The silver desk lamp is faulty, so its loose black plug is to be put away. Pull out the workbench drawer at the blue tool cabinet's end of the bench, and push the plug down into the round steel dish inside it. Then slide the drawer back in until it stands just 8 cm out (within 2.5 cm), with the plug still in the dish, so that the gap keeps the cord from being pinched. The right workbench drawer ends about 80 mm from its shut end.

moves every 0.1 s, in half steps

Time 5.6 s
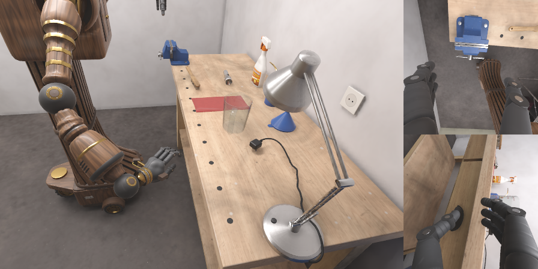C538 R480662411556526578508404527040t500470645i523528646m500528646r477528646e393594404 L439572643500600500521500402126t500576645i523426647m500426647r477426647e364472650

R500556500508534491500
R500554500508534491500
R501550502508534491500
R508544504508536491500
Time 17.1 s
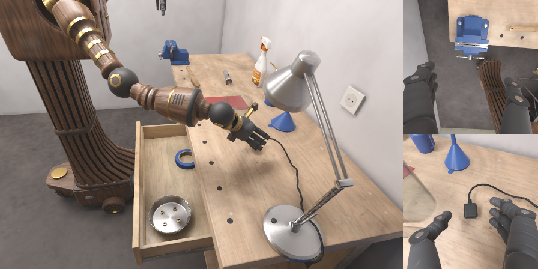C538 R556633419562566541560493420071t500454645i523543646m500543647r477543647e439587424 L439572643500600500521500402126t500576645i523426647m500426647r477426647e364472650

R508548504503500500500t500505500i500495500m500495500
R513544507t500505500i500495500m500495500r500495500
R516536510500500500500t500504500i500496500m500495500r500495500
R514528511t500508499i500496500
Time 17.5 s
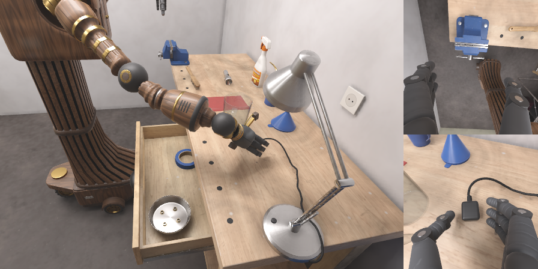C538 R559642421562566542560494420059t500460645i523537646m500537647r477538647e446584430 L439572643500600500521500402126t500576645i523426647m500426647r477426647e364472650

R509514505t500503500i500498500
R503504503t500508499i500495500m500495499r500495499
Rt500499500i500500501m500499500r500499500
Ri500501500m500501500
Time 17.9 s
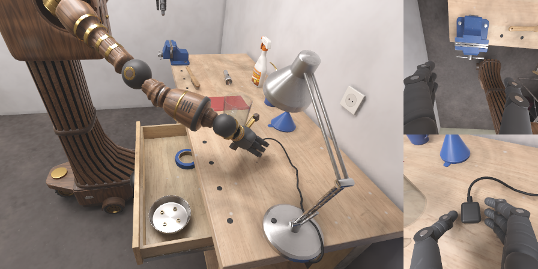C538 R560644422562566542560494420051t500465645i523535647m500534646r477535647e448582433 L439572643500600500521500402126t500576645i523426647m500426647r477426647e364472650

Rt500503500i500496500m500496500r500496500
Rt500512500i500488500m500488500r500488500
Ri500488500r500488500
Rt500512500i500488500m500488500r500488500
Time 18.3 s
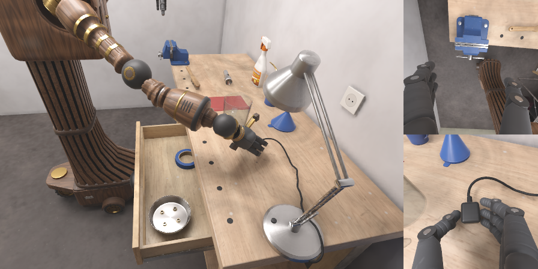C538 R560644422562566542560494420034t500473645i523525647m500525647r477525647e448582432 L439572643500600500521500402126t500576645i523426647m500426647r477426647e364472650

Rt500504499i500497499m500498499r500498499
Rt500516494i500493497m500492497r500493497
Rt500528487i500487495m500485494r500487495
Rt500532484i500485495m500481494r500484495
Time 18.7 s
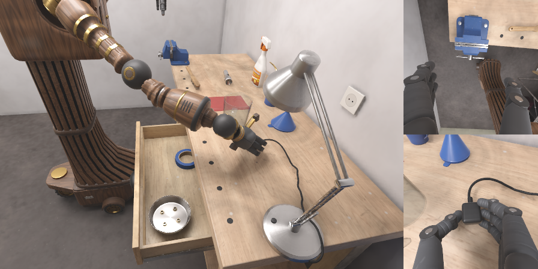C538 R560644422562566542560494420030t500477643i523521645m500525646r477521645e448582432 L439572643500600500521500402126t500576645i523426647m500426647r477426647e364472650

R500498500t500532484i500484495m500477493r500483495
R500496500i500483494m500477492
R499492498m500476492r500485495
R496474495i500483494r500486495
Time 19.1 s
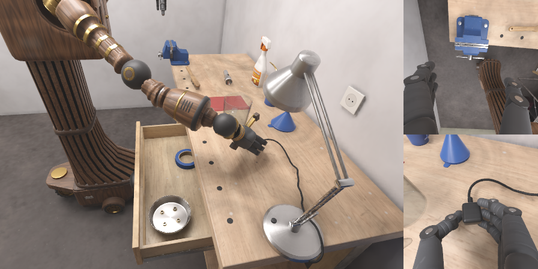C538 R560642421562566542560494420029t500478643i523521646m500525646r477519645e448583432 L439572643500600500521500402126t500576645i523426647m500426647r477426647e364472650

R492456493
R482448491496504501500t500530485m500477492
R475446485494508502500
R472450484496510501500
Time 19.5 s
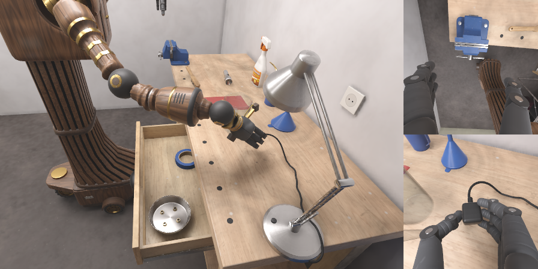C538 R556631419563568537557492418029t500478643i523521646m500525646r477519645e439588425 L439572643500600500521500402126t500576645i523426647m500426647r477426647e364472650

R476458486496508501500
R484476493497504500500
R495490497t500529486i500484494r500487496
R500498500500500500500
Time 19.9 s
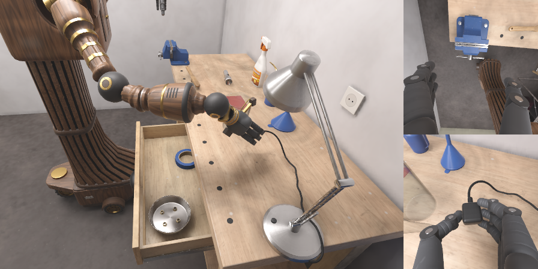C538 R553627417564569534554491416029t500478643i523521646m500525646r477519645e432588419 L439572643500600500521500402126t500576645i523426647m500426647r477426647e364472650

hold
hold
R497498500500502500500
R491498495495506504500
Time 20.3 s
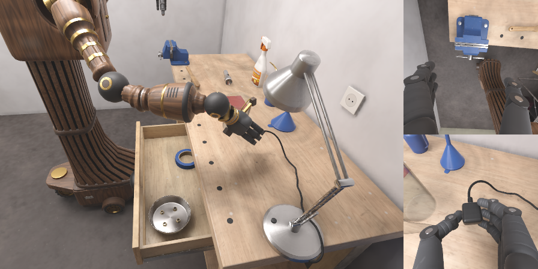C538 R553627417564569533553491416029t500478643i523521646m500525646r477519645e432588419 L439572643500600500521500402126t500576645i523426647m500426647r477426647e364472650

R482500487488510507500
R472498481482514509500
R465494479479520509500
R461488483478524508500
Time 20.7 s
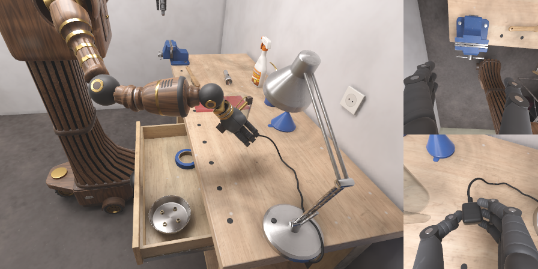C538 R546627413562577514543482412029t500478643i523521646m500525646r477519645e426589415 L439572643500600500521500402126t500576645i523426647m500426647r477426647e364472650

R458484483475524505500
R453486484474526503500
R449488482476528502500
R445494480477528500500
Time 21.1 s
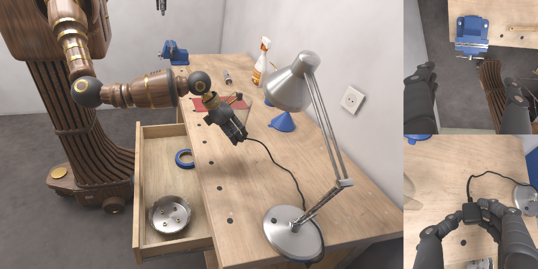C538 R536624408561578487525465410029t500478643i523521646m500525646r477519645e416588408 L439572643500600500521500402126t500576645i523426647m500426647r477426647e364472650

R440498479477528500500
R434500476477528500500
R431502471477528498500
R428506471477530498500
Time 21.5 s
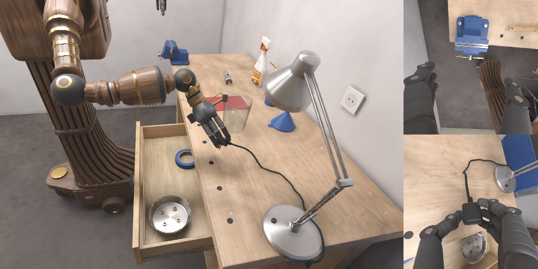C538 R521624402556573461506450414029t500478643i523521646m500525646r477519646e407584401 L439572643500600500521500402126t500576645i523426647m500426647r477426647e364472650

R425510471480532498500
R422516470483532498500
R418524469484534500500
R414530464484534503500
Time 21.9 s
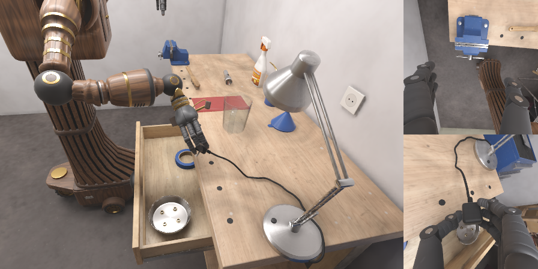C538 R505628396547567442488440421029t500478643i523521646m500525646r477519646e399580397 L439572643500600500521500402126t500576645i523426647m500426647r477426647e364472650

R411534464487534506500
R410532462487536506500
R410530462487536506500
R411526466487534506500
